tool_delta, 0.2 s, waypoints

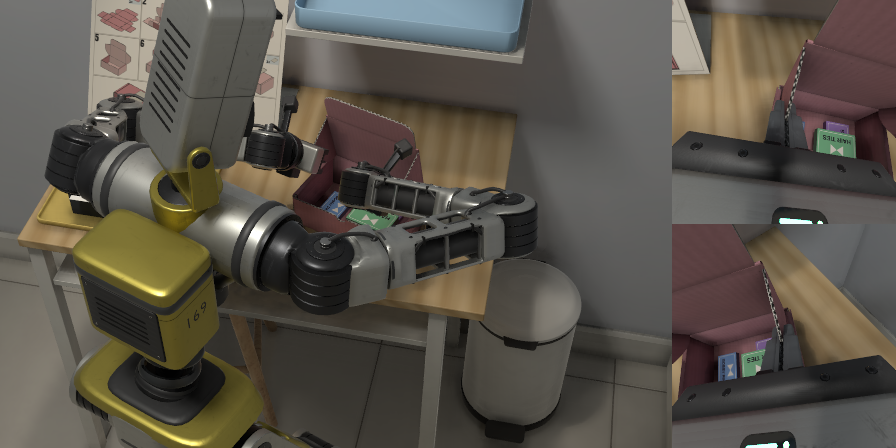R 112 1327 1412, 42 63 65, 83 1 -55, 2. L -51 1327 1515, 40 63 67, 86 -1 -51, 2. Base. Camera 1457, -1 71 71, 100 1 0

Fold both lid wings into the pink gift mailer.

R473501506499531502498 L474500504501531496498 B500500500
